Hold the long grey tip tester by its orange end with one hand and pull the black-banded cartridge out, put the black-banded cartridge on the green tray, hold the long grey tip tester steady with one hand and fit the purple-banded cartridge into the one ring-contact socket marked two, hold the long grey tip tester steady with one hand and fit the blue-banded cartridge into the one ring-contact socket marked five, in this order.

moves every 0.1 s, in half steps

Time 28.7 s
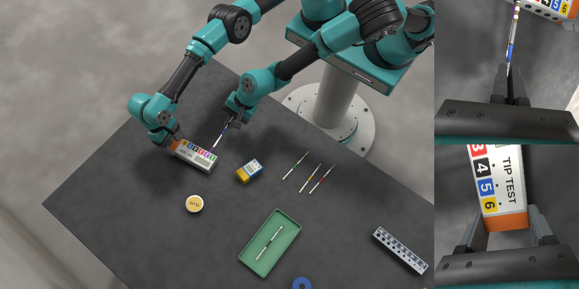C565 R450838405539589478449501414060 L494827420455586478418469548005

L454524546503502506500
L472530529
L489520511501502504500
L497508504502502502500
hold
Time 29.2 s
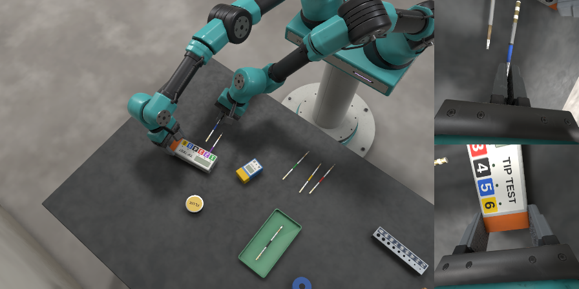C565 R450838405539589478449501414060 L489832425452585480419466548005

hold
hold
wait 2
L488504502
L473510506
L462516511
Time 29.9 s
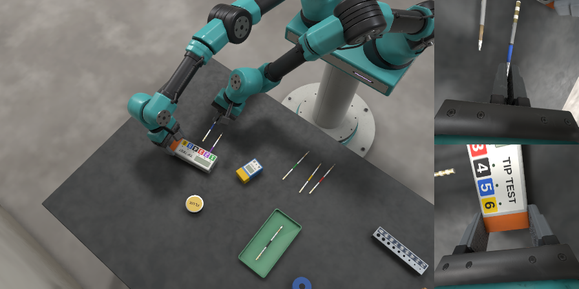C565 R450838405539589478449501414060 L486833426452585480419466548005

L460516509498500502500
L467510502
L477506493
L485500488
L490500487
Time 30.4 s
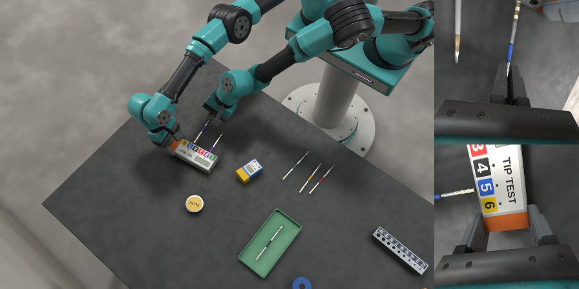C565 R450838405539589478449501414060 L478835426451585479420466549005

L492500487
L494500487
L492500485
R502502500 L488500480
R504502503500498500500 L487500478
